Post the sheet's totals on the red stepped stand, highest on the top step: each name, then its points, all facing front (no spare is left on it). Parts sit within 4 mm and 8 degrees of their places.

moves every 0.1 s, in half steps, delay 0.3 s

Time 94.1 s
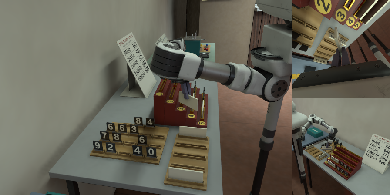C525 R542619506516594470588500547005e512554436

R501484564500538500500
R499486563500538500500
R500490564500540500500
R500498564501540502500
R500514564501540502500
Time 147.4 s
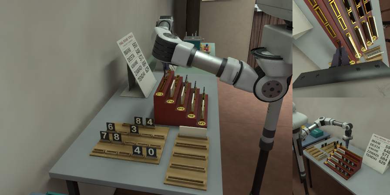C525 R527606563500600500591500459005e517553473

R519554517502488499500
R507540505
R500524500500498500500
R499514498
hold
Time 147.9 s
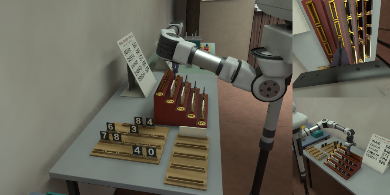C525 R536616570500600500597500476005e519557481

hold
hold
hold
R501508502
R501516502500502500500
R500524500
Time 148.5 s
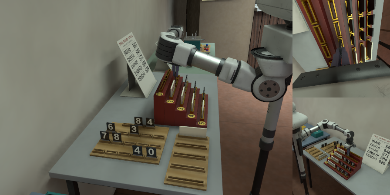C525 R536619570500600500597500476005e519558481

R500524500
R500520500
R500514500500500500512
hold
hold
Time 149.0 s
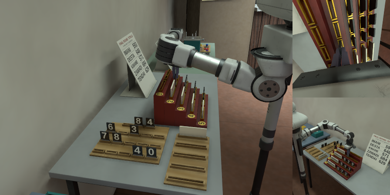C525 R536624570500600500597500476005e518560481

hold
hold
hold
hold
hold
